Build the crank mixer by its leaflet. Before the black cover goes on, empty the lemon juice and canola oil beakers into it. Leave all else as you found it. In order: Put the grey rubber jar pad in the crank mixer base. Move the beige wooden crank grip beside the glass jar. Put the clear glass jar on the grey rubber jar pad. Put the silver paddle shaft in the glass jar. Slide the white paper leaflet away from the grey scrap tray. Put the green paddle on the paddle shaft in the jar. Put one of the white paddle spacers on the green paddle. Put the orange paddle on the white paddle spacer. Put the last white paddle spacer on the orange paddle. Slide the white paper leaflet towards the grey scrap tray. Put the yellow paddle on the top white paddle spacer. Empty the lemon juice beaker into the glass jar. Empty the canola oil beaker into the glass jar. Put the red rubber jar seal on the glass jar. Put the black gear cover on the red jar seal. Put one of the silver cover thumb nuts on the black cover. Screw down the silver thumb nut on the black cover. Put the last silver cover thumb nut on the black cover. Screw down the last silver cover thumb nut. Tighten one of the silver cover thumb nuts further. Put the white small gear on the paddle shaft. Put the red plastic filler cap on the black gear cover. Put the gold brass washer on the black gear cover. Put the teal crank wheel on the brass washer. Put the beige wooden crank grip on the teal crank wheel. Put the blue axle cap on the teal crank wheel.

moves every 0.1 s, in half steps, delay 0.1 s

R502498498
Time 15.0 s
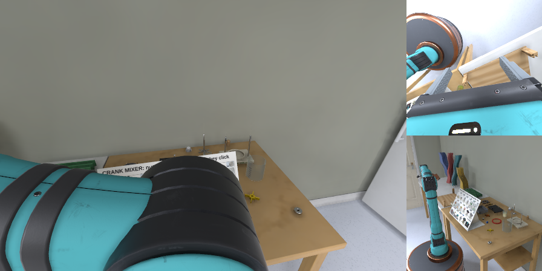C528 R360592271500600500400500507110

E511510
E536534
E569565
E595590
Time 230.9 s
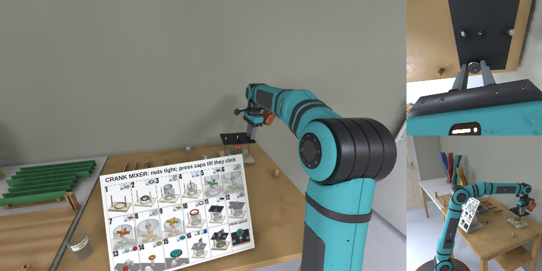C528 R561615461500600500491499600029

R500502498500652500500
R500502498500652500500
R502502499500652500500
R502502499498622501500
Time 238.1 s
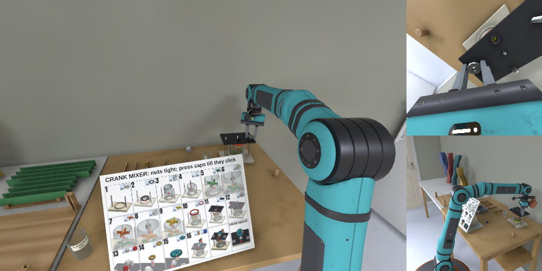C528 R561615461500600500410500544029

R500498500500652500500
R501498498501652498500
R501498498501652498500
R501498498500652500500
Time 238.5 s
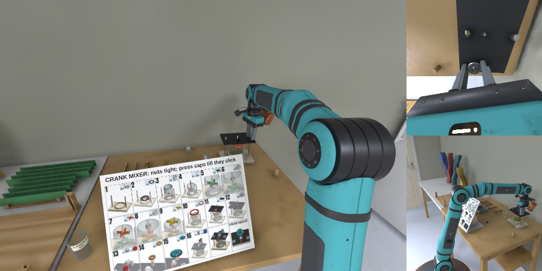C528 R561615461500600500480500598029

R500498498500652500500
R500498500500652500500
R500498500500652500500
R502498499500642500500
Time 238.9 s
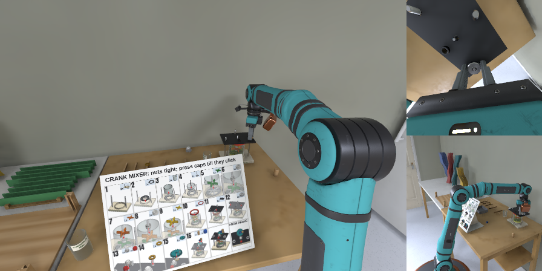C528 R561615461500600500548500588029

R502498499500602500500
R501498498500560500500
hold
hold
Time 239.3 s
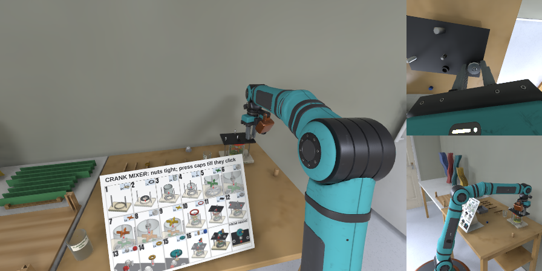C528 R561615461500600500591500542029

hold
hold
hold
R501498498500500500515
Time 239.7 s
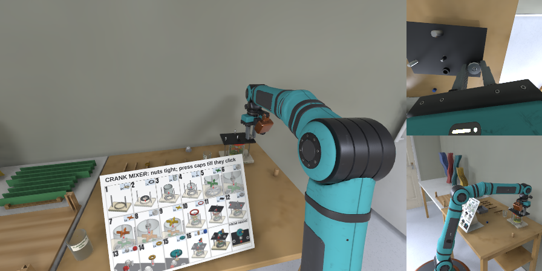C528 R561615461500600500592500540029

R501498498500500500508
R501498498500494500500
R501496498500460500500
R501496498500416500500
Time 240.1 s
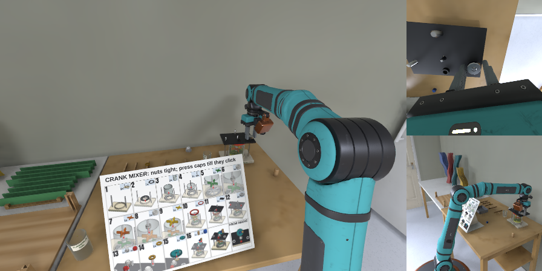C528 R561616461500600500591500541037

R499496497500378500500
R499498497500358500500
R499498499500352500500
R499498498500350500500
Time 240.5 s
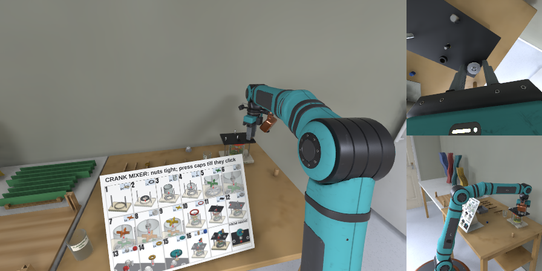C528 R561615461500600500551500586037

R500498500500348500500
R501498498502348500500
R502498498502348500500
R501498496502348500500
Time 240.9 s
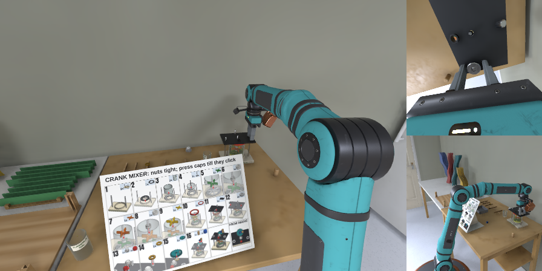C528 R561615462500600500484501599037

R501496498500348500500
R501496498500348500500
R501496499500348500500
R501498497500348500500
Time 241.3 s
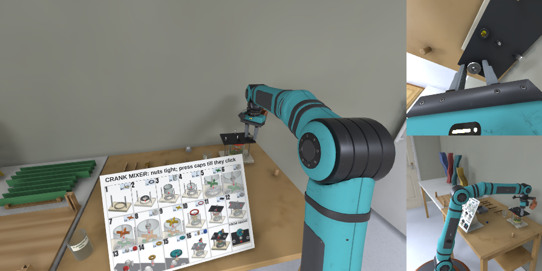C528 R561615461500600500418500557037

R499498498501348502500
R500498498500348502500
R500498498500348502500
R500496498500348500500
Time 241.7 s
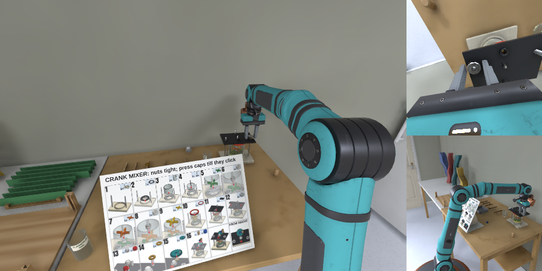C528 R561615461500600500402500480037

R501496498500348500500
R501496498500348500500
R501498499500350500500
R501498497500350500500
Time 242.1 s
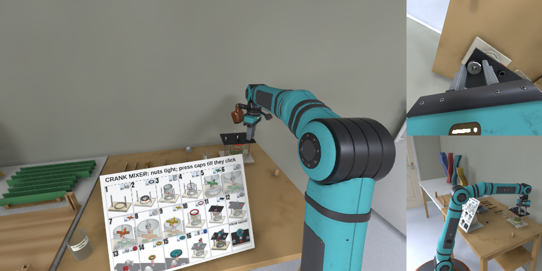C528 R561615461500600500456500410037

R499498498500348500500
R500498498500348500500
R500498498500348500500
R500498498500348500500
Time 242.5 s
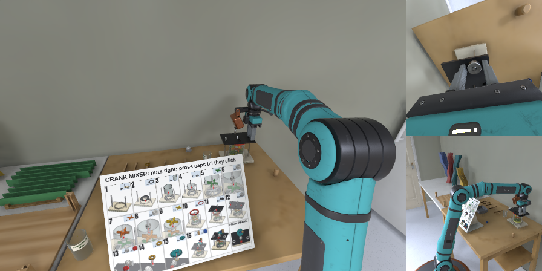C528 R561615461500600500524500403037

R501496498500348500500
R501496498500376500500
R501496499500420500500
hold
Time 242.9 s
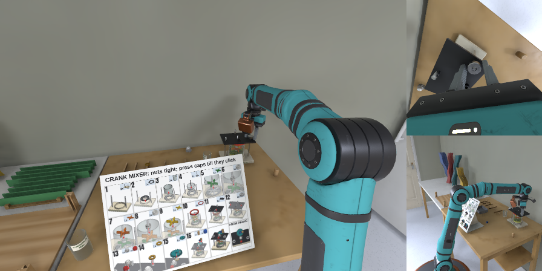C528 R561615461500600500589501454037

R499498498
hold
hold
hold
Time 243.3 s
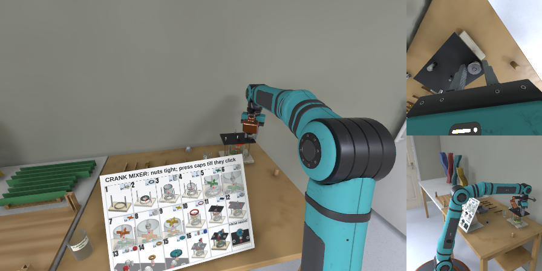C528 R561615461500600500593500464037

hold
R501498497500500500463
hold
hold
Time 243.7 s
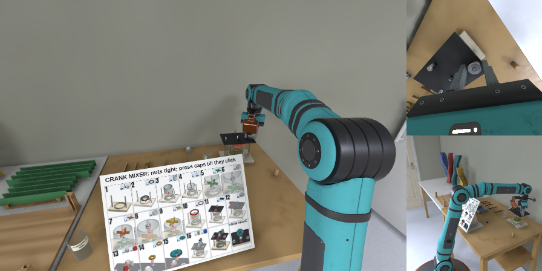C528 R561615461500600500593500464030

hold
R499498498500524500500
R499498498500566500500
R499498498500608500500
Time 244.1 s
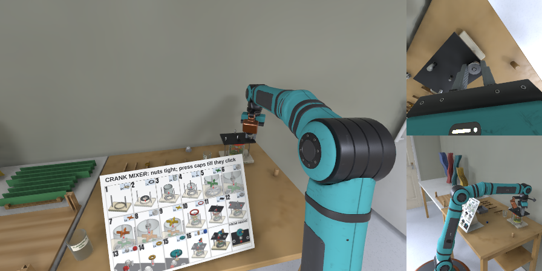C528 R561615461500600500592500462029

R499498498500634500500
R500498497500646500500
R500498497500650500500
R501498498500652500500
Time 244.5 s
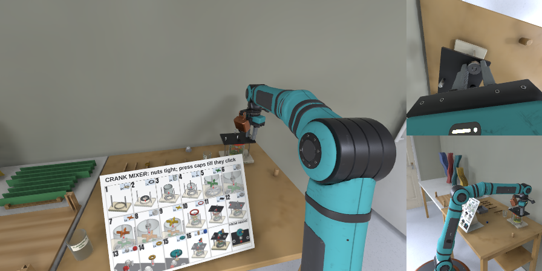C528 R561615461500600500554500416029

R501498498500652500500
R500498498500652500500
R500498498500652500500
R500498498500652500500
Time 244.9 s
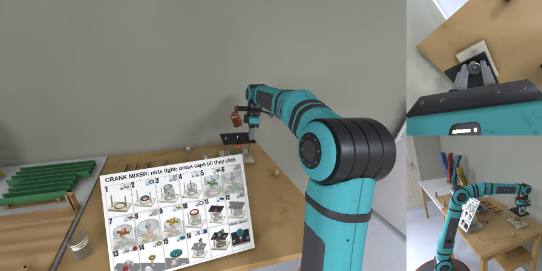C528 R561615461500600500476500403029

R500498500500652500500
R500498500500652500500
R500498500500652500500
R500498500500652500500
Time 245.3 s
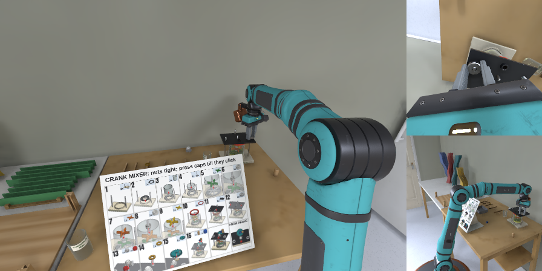C528 R561616461500600500414500450029

R500498500500652500500
R500498500502652500500
R500498500502652500500
R500498500502652499500
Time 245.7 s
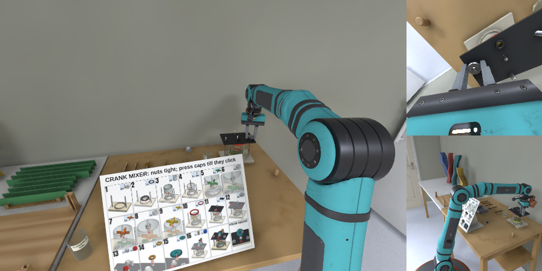C528 R561616461500600500404500528029

R500498500500652500500
R500498500500652500500
R501498498500652500500
R501498498500652500500
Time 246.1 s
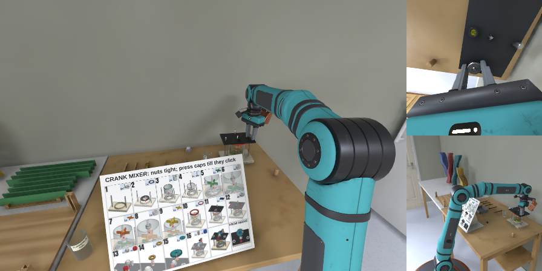C528 R561616461500600500453500588029

R501498498500652500500
R502498498500652500500
R502498500500652500500
R502498499500652500500
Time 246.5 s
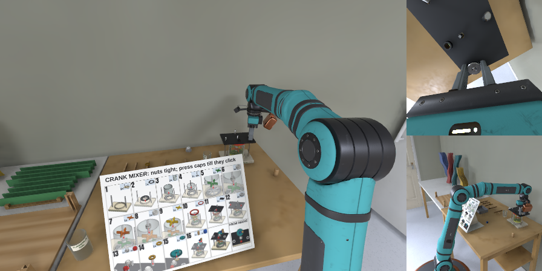C528 R561616461500600500541500591029

R502498499500638500500
R502498499500598500500
R501498498500556500500
hold
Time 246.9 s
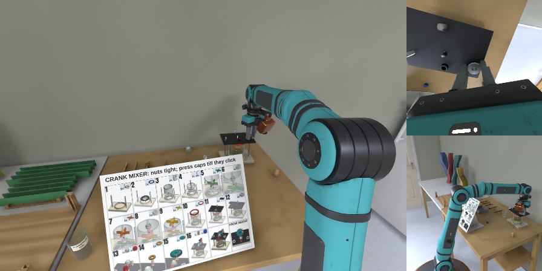C528 R561616461500600500587500549029

hold
hold
hold
hold
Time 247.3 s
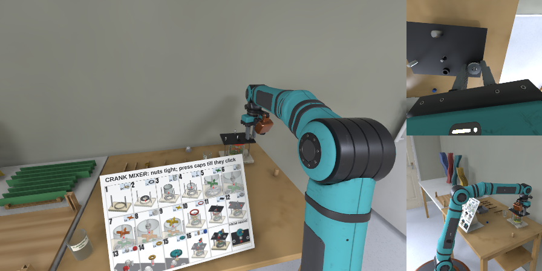C528 R561616461500600500592500540029

R501498498500500500514
R501498498500500500508
hold
hold
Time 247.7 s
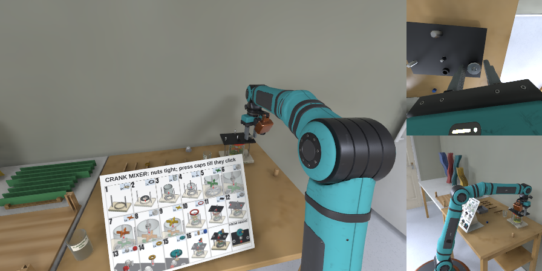C528 R561616461500600500592500540037

R501496498500490500500
R501496498500450500500
R501498498500408500500
R499498497500372500500
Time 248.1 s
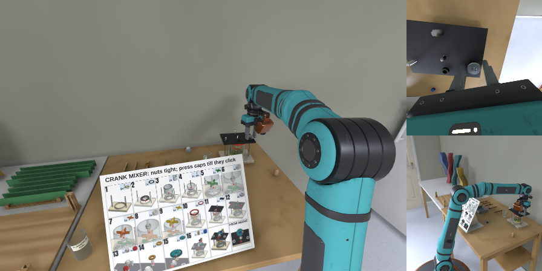C528 R561616461500600500589500545037

R499498497500356500500
R500498497500350500500
R501498497500350500500
R499498498502350499500
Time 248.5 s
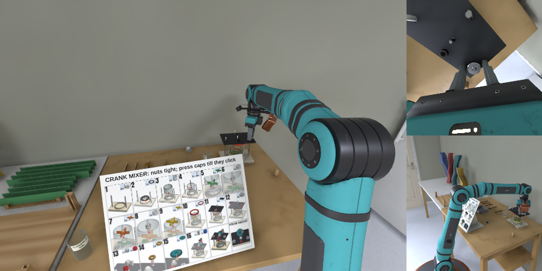C528 R561616461500600500539500592037

R500498498502348500500
R500496498502348500500
R500496498500348500500
R501496498500348500500
